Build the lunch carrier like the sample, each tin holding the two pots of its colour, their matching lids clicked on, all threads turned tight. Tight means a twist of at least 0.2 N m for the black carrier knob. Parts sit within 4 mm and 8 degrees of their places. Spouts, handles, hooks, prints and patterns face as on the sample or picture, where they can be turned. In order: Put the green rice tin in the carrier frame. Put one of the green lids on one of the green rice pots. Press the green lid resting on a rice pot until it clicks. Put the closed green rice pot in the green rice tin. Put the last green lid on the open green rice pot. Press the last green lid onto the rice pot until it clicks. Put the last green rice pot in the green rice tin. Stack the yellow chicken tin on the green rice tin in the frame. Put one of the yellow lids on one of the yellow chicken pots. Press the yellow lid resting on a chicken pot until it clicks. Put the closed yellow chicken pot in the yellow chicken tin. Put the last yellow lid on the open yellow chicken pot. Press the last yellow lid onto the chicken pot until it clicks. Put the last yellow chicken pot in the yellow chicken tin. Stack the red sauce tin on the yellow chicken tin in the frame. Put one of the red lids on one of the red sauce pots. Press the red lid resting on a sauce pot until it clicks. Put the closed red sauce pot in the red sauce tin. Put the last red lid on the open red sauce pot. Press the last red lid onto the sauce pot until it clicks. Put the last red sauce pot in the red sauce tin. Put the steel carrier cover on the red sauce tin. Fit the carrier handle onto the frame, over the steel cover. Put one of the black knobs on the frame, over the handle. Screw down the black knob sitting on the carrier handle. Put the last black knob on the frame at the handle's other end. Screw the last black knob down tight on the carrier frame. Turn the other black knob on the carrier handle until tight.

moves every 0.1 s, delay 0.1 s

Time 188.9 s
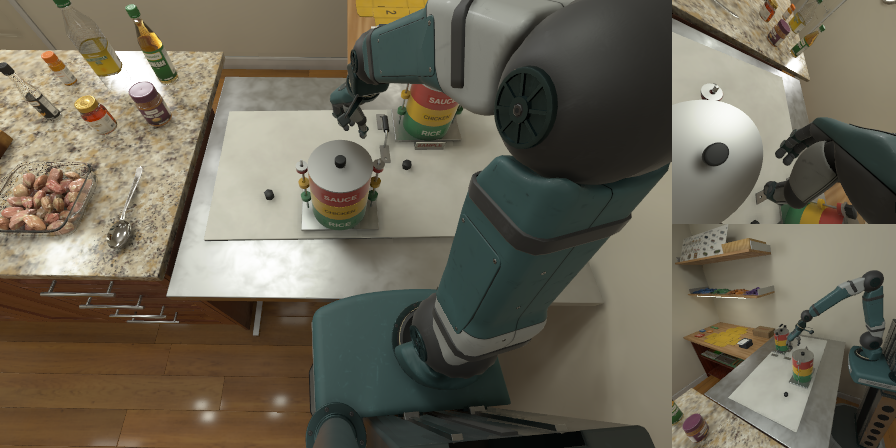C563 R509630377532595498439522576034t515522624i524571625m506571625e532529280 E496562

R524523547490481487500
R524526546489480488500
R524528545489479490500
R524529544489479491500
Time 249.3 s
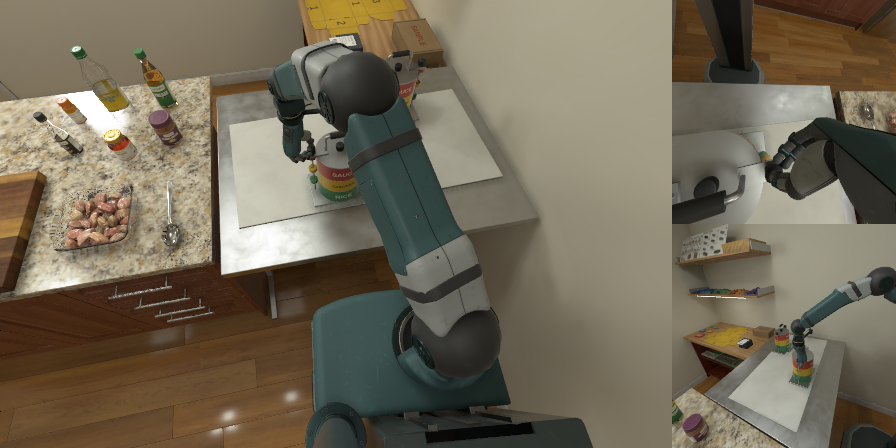C563 R478673398541580544446560441010t516537622i523560624m507564625e504568327 E496562

R499501510500558500500
R501501510500559500500
R504501510500560500500
R506502509501561500500
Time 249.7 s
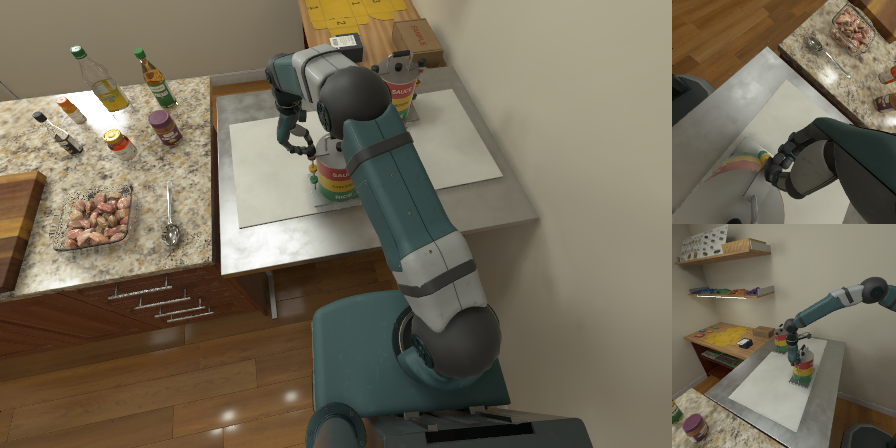C563 R477673400560580501420560498010t516537623i523560624m507564626e504576331 E496562

R507502507500561500500
R508501506500560500500
R510501504500560500500
R509501502500560500500
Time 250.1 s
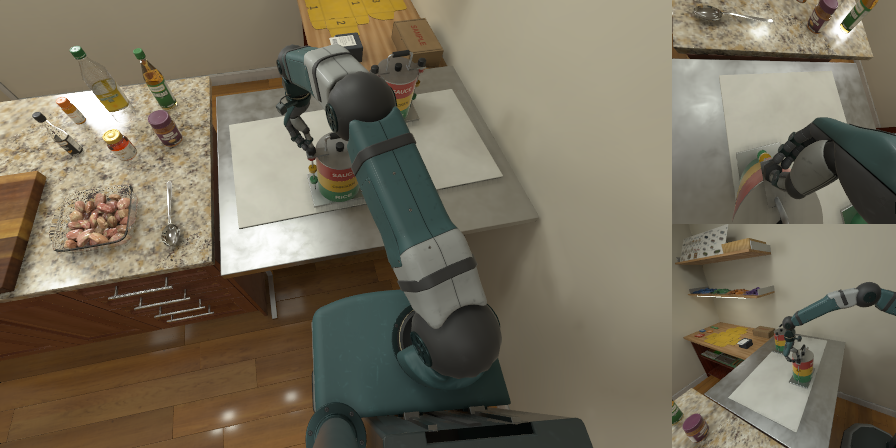C563 R478673402541580456446560559010t516537623i523561624m507564625e507580334 E496562

R510501500500560500500
R509501498500560500500
R509501496499560500500
R508500495499555500500
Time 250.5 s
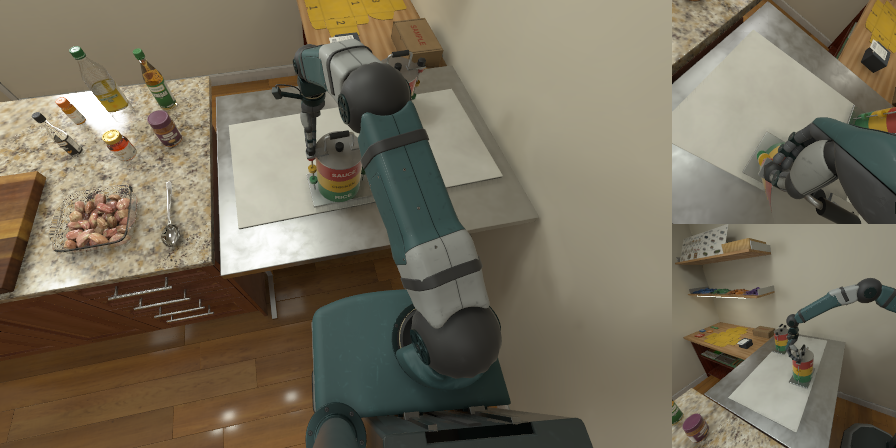C563 R479673402495580440507560580010t516537623i523560624m507563625e511576334 E496562

R506499497499536500500t500497500i500501500m500498499
R503497499500516500500t500493501i501504501m500501499
R501497501t500490502i501506501m500503500
Rm500504500
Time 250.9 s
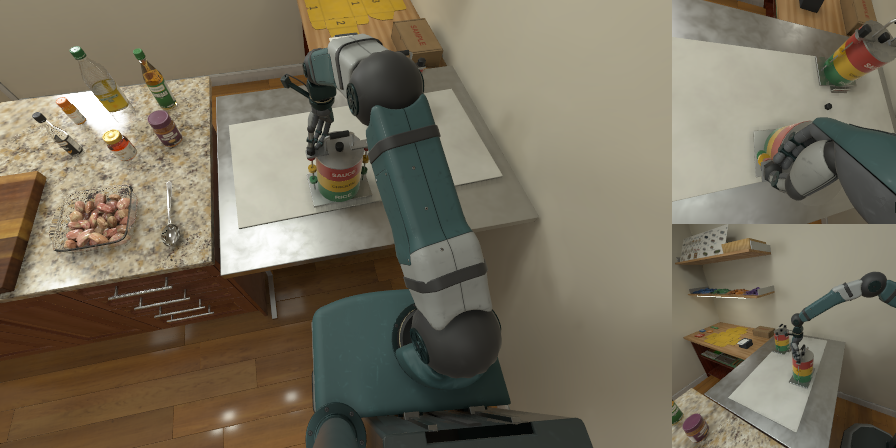C563 R481673402465580451546560565013t516534623i523562625m507564625e513571333 E496562

hold
hold
R501500500i500501500
hold
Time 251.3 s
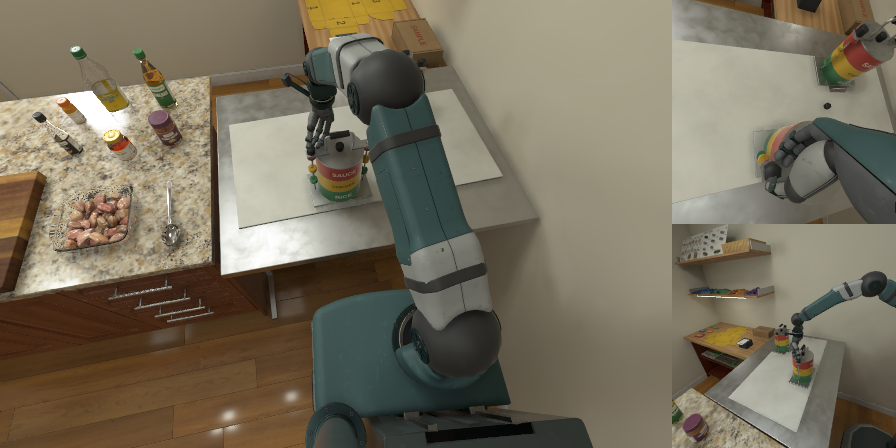C563 R481673402465580451546560565025t515527625i524567625m507567625e513571333 E496562

R498500501500488500500
R494500503500466500500
R491501503500449500500
R490501502500443500500
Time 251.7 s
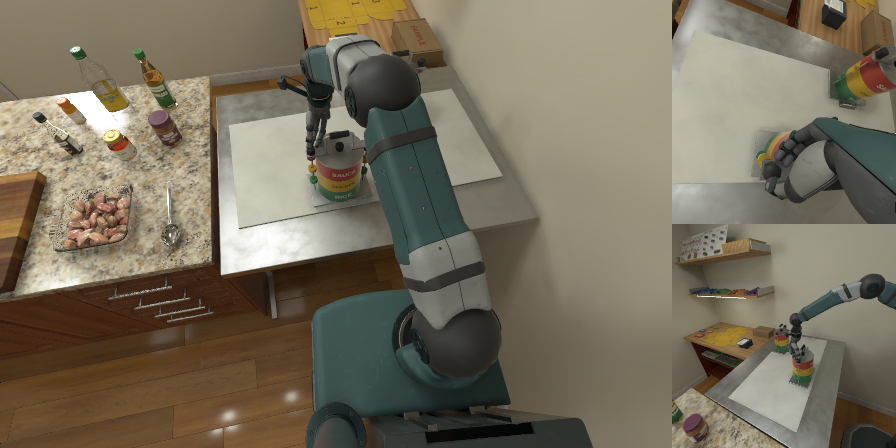C563 R480673403481580443525560576025t515527625i524567625m507568625e513573334 E496562

R489500499500442500500
R489499496500441500500
R490500495500440500500
R492500493500440500500
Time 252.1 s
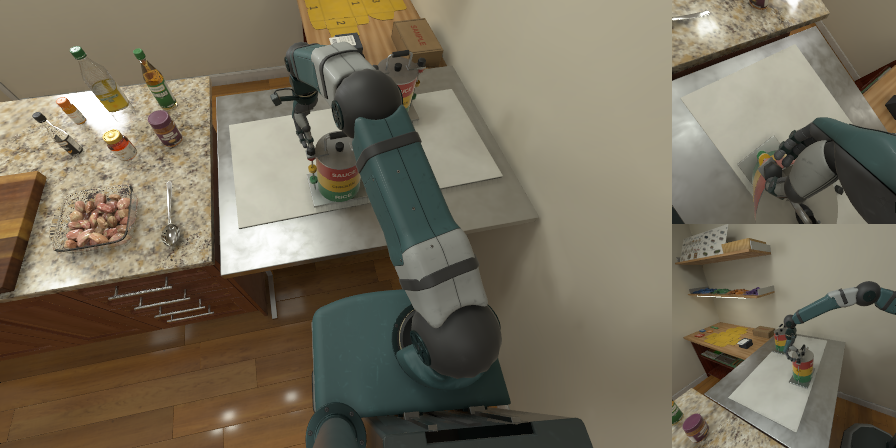C563 R478673402529580448461560570026t515527625i524567625m507568625e508580335 E496562

R494500492500440500500
R496500490500441500500
R498499490500441500500
R500499490500441500500
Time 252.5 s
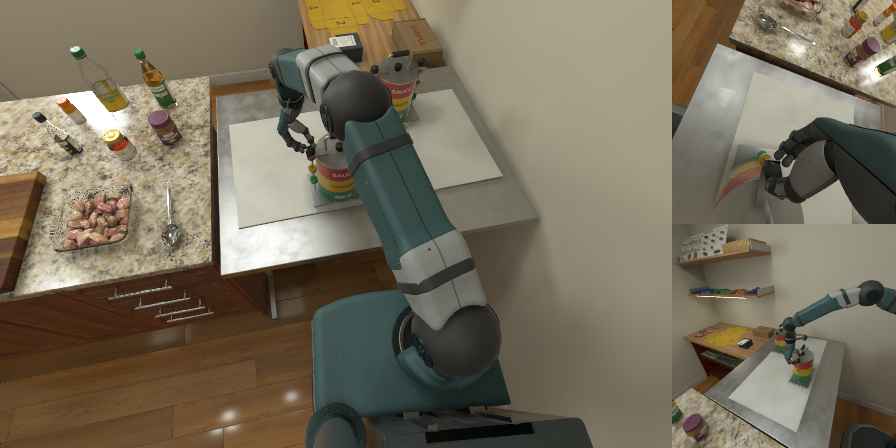C563 R476673400559580488422560517026t515527625i524567625m507568625e504578333 E496562

R502500490500442500500
R504500490500443500500
R505500491500444500500
R507499493499445500500
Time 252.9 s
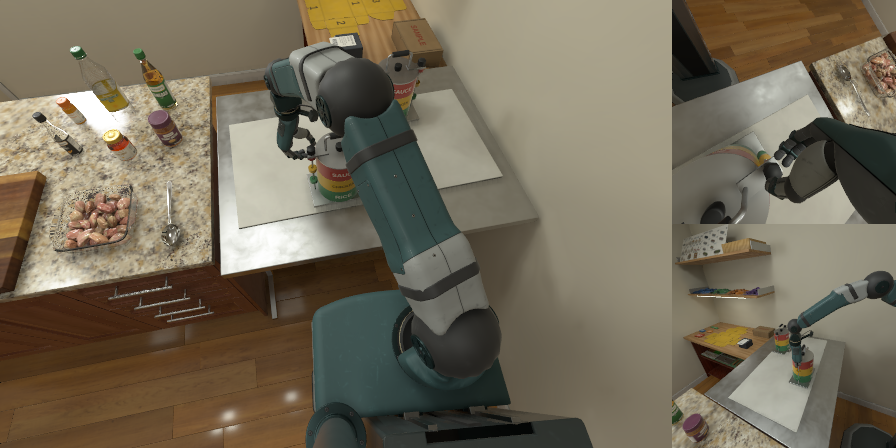C563 R477673398549580535434560455026t515527625i524567625m507568625e503571328 E496562

R508500495499446499500
R509500496500446500500
R510500498500447500500
R510499500500447500500
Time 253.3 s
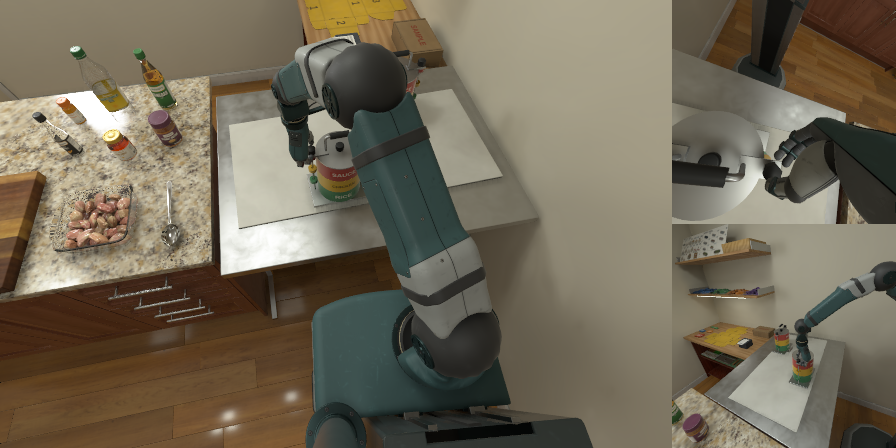C563 R479673397511580559485560422026t515527625i524567625m507568625e505564324 E496562

R507501502500459500500t500506500i500495500m500495500
R503503503500479500500
R498503503500505500500t500506499i500495500m500495500
R494502501499530500500t500504499i500495500m500498500
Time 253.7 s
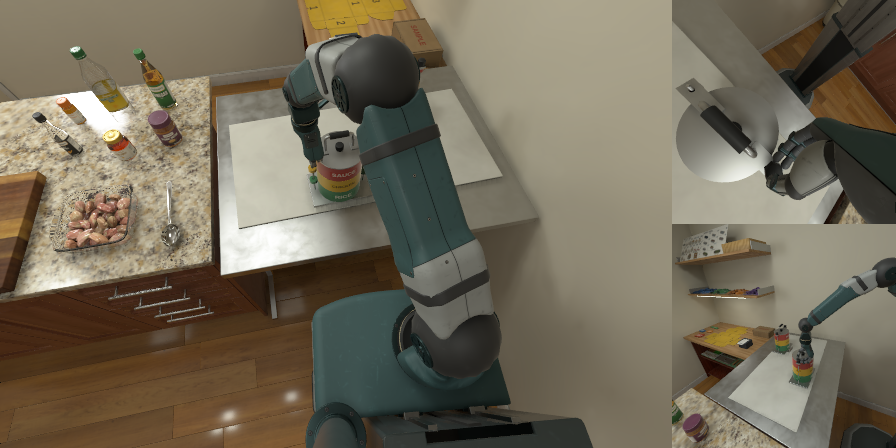C563 R480673398484580558521560423017t516532625i524563625m507564625e508561324 E496562

R492501502500547500500t500506498i499497499m499497499
R492501502500553500500i499499499
R493500504500554500500t500505499i499499499m500497499
R493500505500555500500
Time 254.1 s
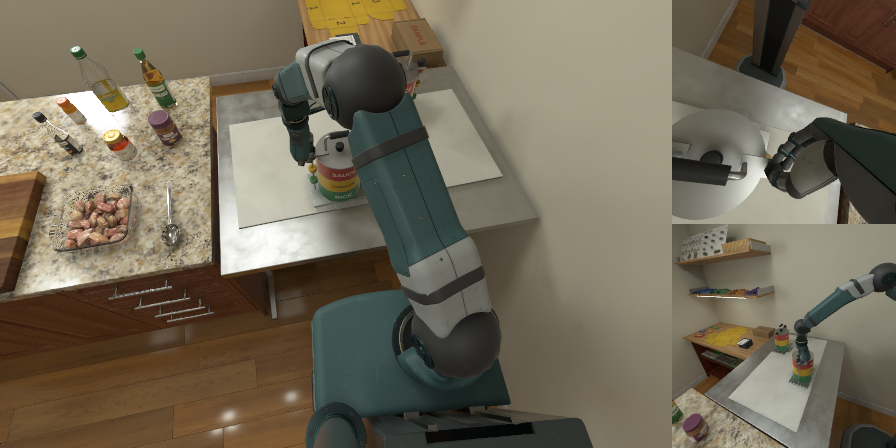C563 R479674398522580556471560425010t515537623i524561625m506563625e505565325 E496562

R494500507500556500500
R496500508501557500500
R497500509501557500500
R499501510501558500500
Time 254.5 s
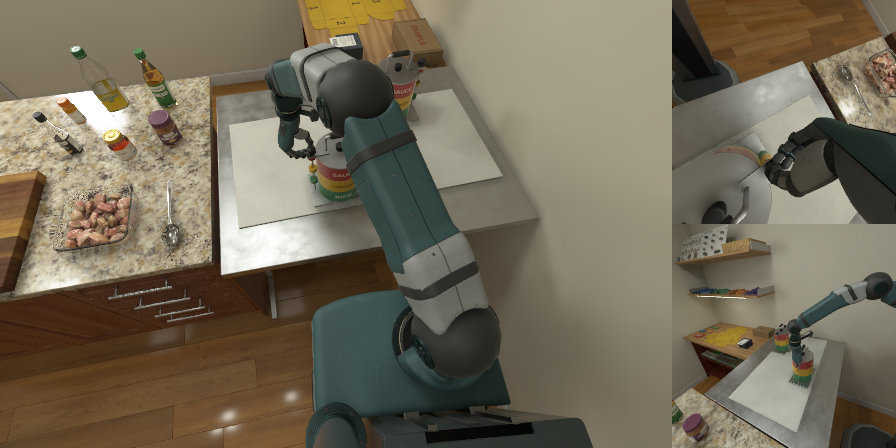C563 R478674399555580524427560468009t516538623i523561625m507564625e503572329 E496562

R501501510500558500500
R503500510500559500500
R506500509501559500500
R507501508501560500500
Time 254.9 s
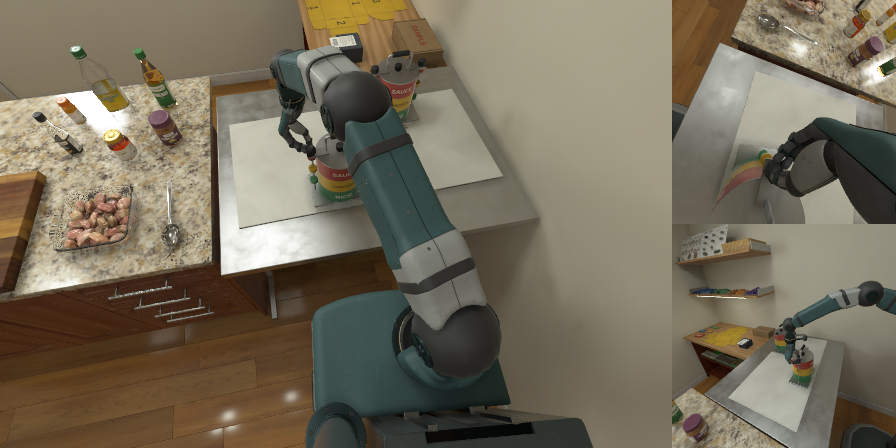C563 R477674401555580475427561532008t516538623i523561625m507563625e504579333 E496562

R509500506500560500500
R510500504500560500500
R510500502500559500500
R510500500500559500500
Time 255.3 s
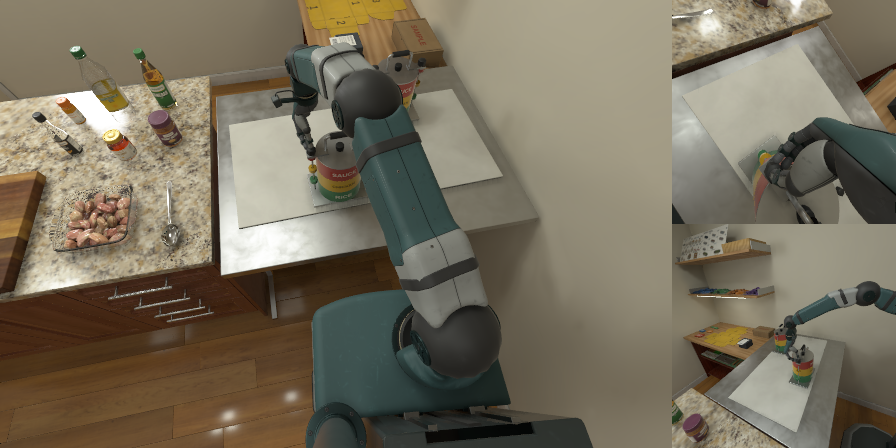C563 R479674402519580443475560576008t516539623i524561625m507564625e508580335 E496562

R510500498500559500500
R510500496500558500500
R508499497500546500500t500499500i500499500
R505498499500524500500t500495500i500502500m500500499
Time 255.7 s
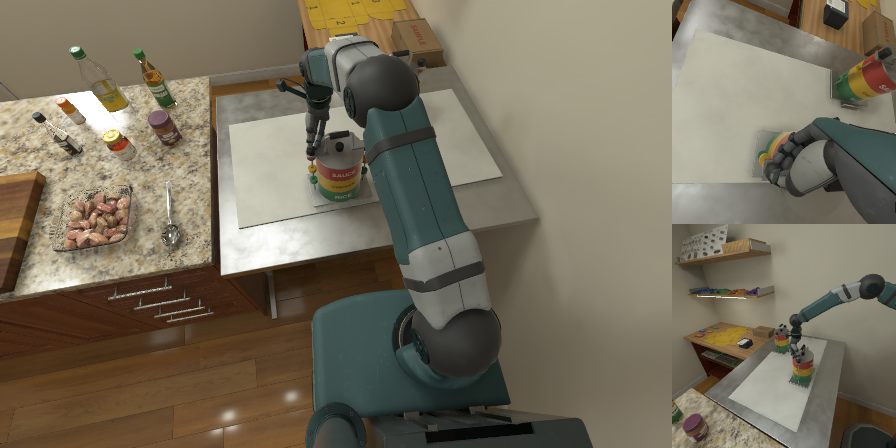C563 R480674402471580447538560571008t516539623i524561625m507564625e512573333 E496562

R503497501500508500500t500490501i500505500m500503500
Rt500489501i500506500m500505500
hold
hold
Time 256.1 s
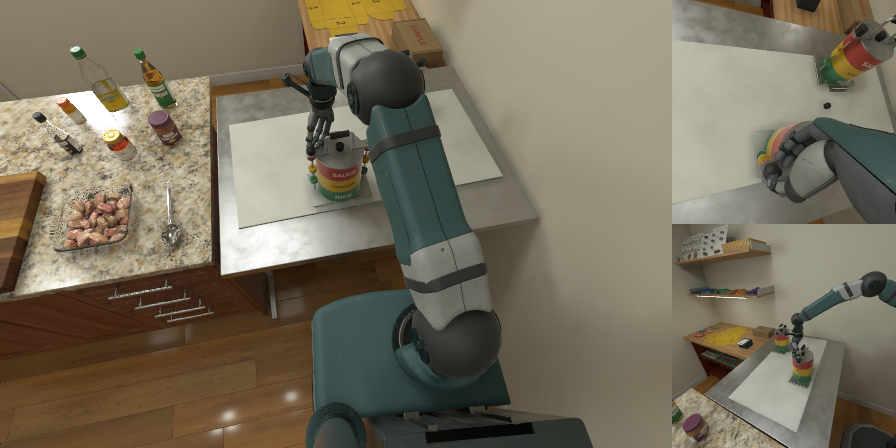C563 R481673402465580451547560565022t515529624i524566625m507566625e513571333 E496562

hold
R497500502500478500500
R493500503500457500500
R490501503500447500500
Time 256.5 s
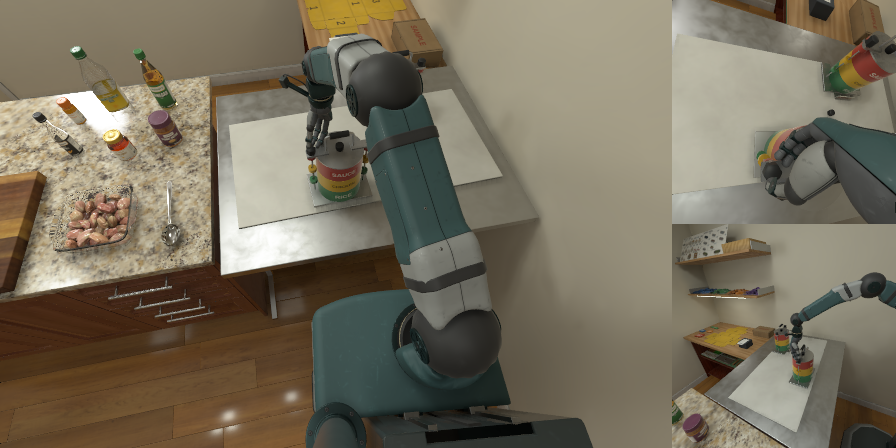C563 R480673403475580445533560573026t515527624i524567625m507567625e513572333 E496562

R490501501500446500500
R490500498500445500500
R491499496500444500500
R492500495500444500500
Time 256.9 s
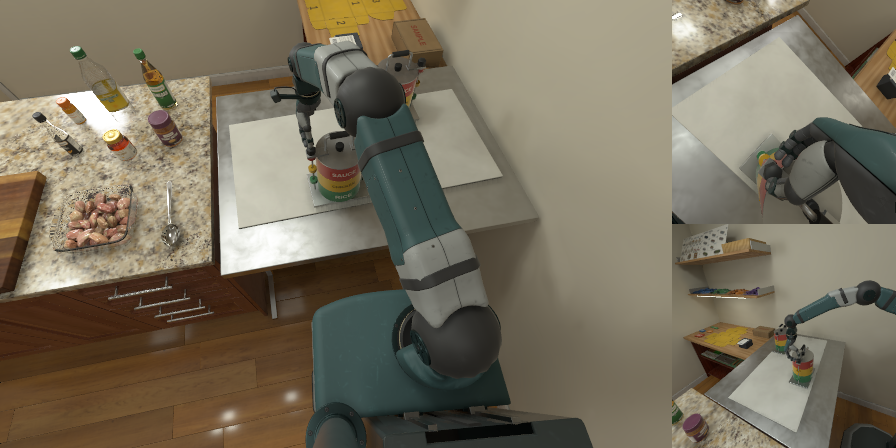C563 R478673402520580444473560575026t515527624i524567625m507567625e509579335 E496562

R493500493500444500500
R494500492500444500500
R496499491500444500500
R498499490500445500500
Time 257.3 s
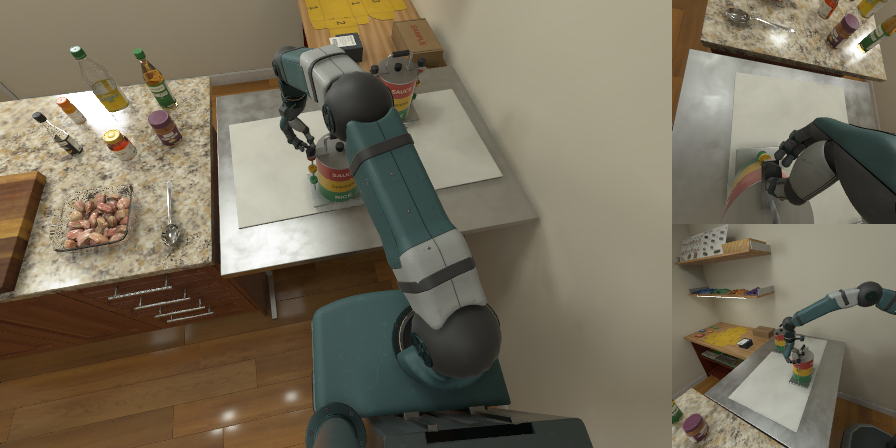C563 R476673401555580475427560534026t515527624i524567625m507567625e505580334 E496562

R499500490500445500500
R501500490500445500500
R503500491499446500500
R505499492500447500500
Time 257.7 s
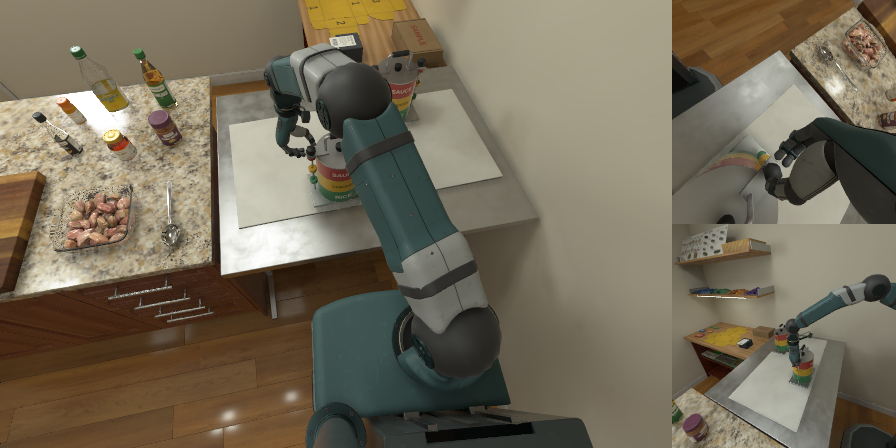C563 R477673399556580521425560473026t515527624i524567625m507567625e503573329 E496562

R506500493500448500500
R508500494500449500500
R508500496499453499500t500504500i500495500m500496500
R506501500499470500500i500491500
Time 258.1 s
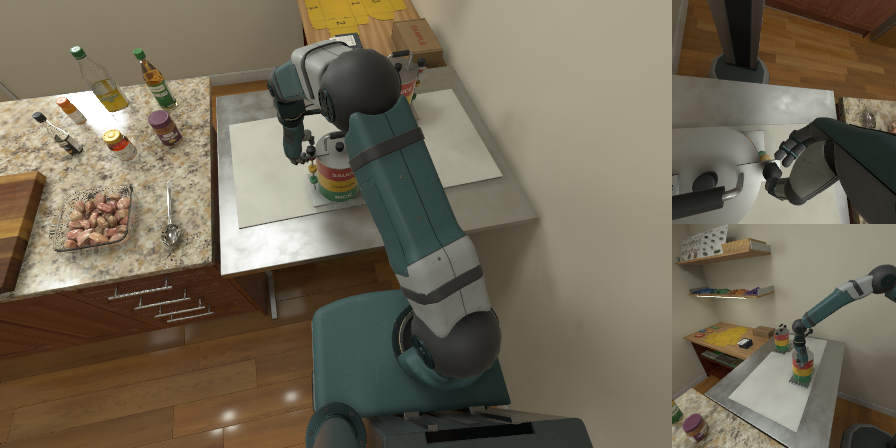C563 R478673397528580554462560430025t515527624i524567625m507567625e504566325 E496562

R502503503500491500500t500504500i500496500m500496500
R498503504500518500500t500503500i500496500m500496500
R495502504500539500500t500503500i500498500m500496500
R494501505500550500500t500503500i500501500m499500500
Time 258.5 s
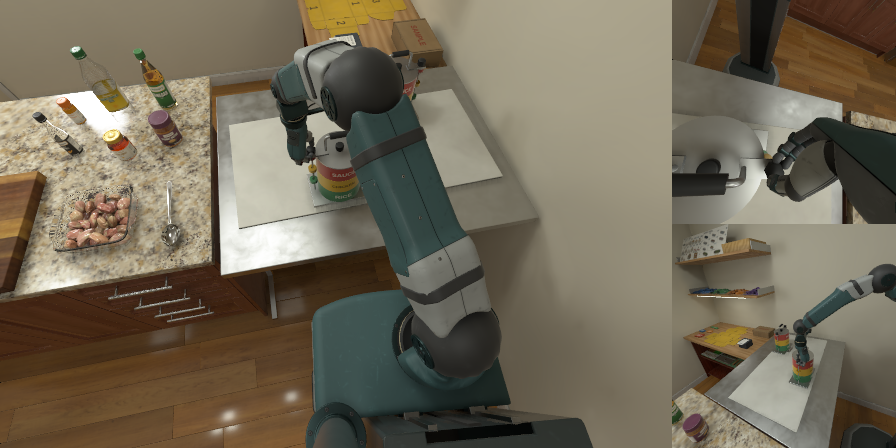C563 R478674398528580553463560429016t516531624i524561625m507564625e505566326 E496562

R495501507500553500500t499501500i499500500m500499500
R497500509500554500500t500504498i499497499m500496498
R498500509500554500500t500504499
R500500510501555500500
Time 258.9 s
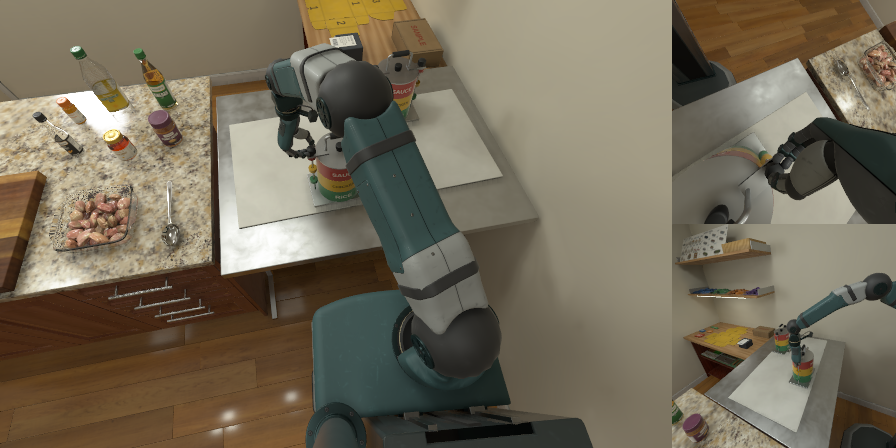C563 R477674399557580521425560472012t515535623i524561625m507564626e503572329 E496562

R502500510501555500500t500501500
R504500510501556500500
R506500509500556500500
R507500507500557500500
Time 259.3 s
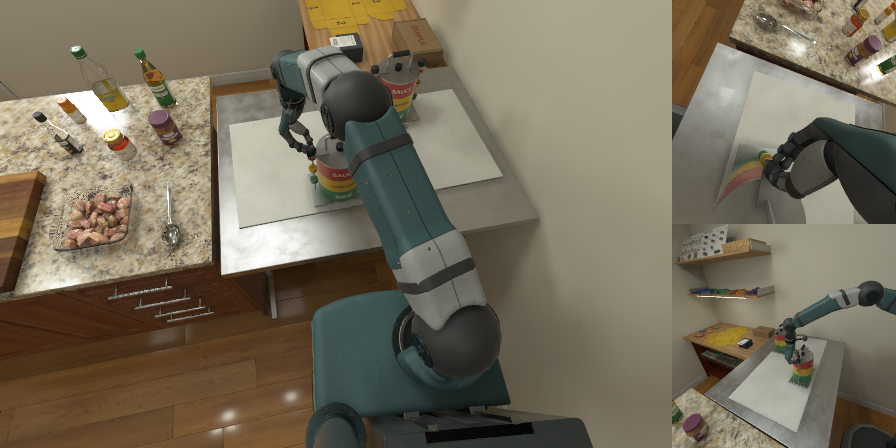C563 R477674401555580475427560532010t516537623i524560625m507563625e505579333 E496562

R509500506500557500500
R510500504500556500500
R510500502500556500500
R510500500500556500500
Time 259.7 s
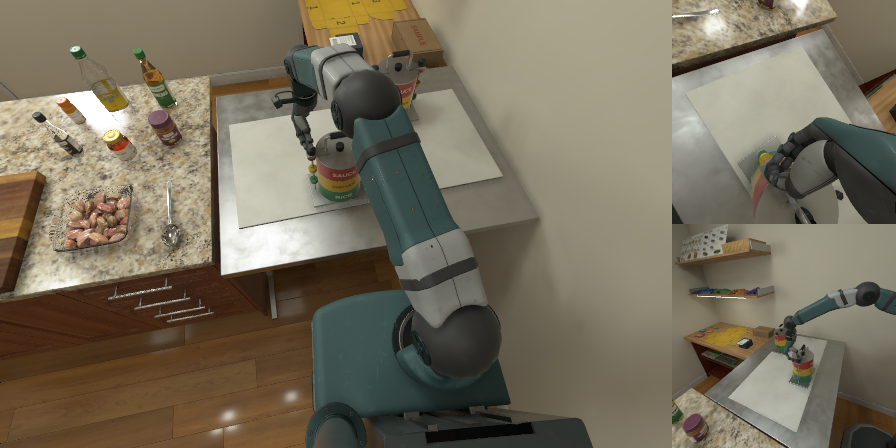C563 R479674402521580444472560575010t516537623i524560625m507563625e508580335 E496562

R510500498500556500500
R509500496500555500500
R508499496500551500500m499497499
R507498497500533500500t500498501i500499500m499498500
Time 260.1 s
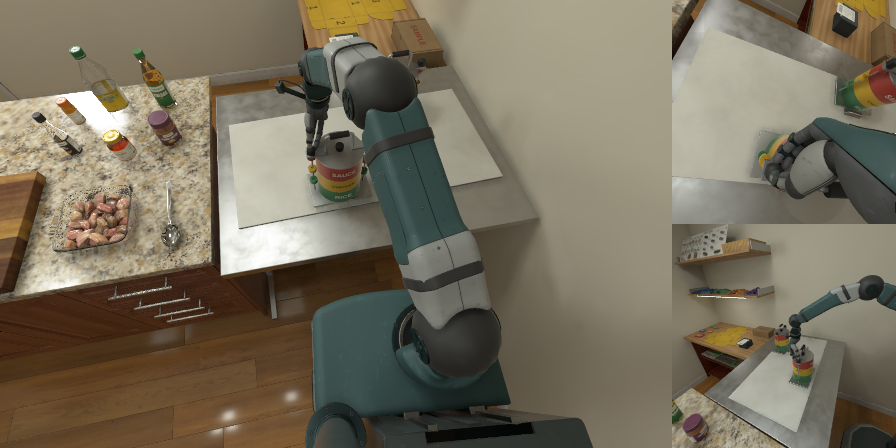C563 R480674402476580445532560574010t516537623i524560625m507563625e512574333 E496562

R505496499499514500500t500493501i500504500m500502500
Rt500490501i500506500m500505500
R501498501500501500500i500506500
hold
